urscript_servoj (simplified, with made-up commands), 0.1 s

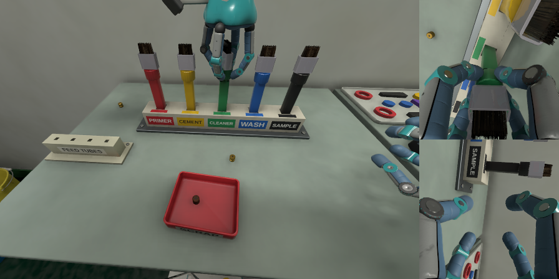R joints -19 46 -21 134 28 -19 49, 358 -216 109, 78 56 -27, 56 -46 69, 49, tips 0 -31 123, 32 0 123, 0 32 123, -31 0 123. L joints 86 29 -81 86 -91 82 149, 465 55 144, 1 1 -100, 24 97 1, 20, tips 0 17 122, 17 0 122, 0 -17 123, -17 0 122. Torso joints 524. Base. Head 12 46. Camera 155 17 269, 68 15 -72, 22 -98 0
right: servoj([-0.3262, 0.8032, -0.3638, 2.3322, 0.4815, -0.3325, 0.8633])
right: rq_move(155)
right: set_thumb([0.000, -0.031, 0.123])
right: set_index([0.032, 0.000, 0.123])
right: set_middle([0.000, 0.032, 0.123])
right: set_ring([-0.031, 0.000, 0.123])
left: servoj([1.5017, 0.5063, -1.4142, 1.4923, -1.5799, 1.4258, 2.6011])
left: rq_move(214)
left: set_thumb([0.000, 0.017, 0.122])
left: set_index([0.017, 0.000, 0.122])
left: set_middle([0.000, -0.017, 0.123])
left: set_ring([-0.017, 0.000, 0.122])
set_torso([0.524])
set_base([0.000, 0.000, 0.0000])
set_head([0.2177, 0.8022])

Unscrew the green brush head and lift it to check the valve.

left: servoj([1.5026, 0.5086, -1.4137, 1.4966, -1.5789, 1.4271, 2.5999])
left: rq_move(243)
left: set_thumb([0.000, 0.009, 0.118])
left: set_index([0.005, 0.000, 0.116])
left: set_middle([0.000, -0.004, 0.117])
left: set_ring([-0.005, 0.000, 0.116])
set_base([0.000, 0.000, -0.0003])
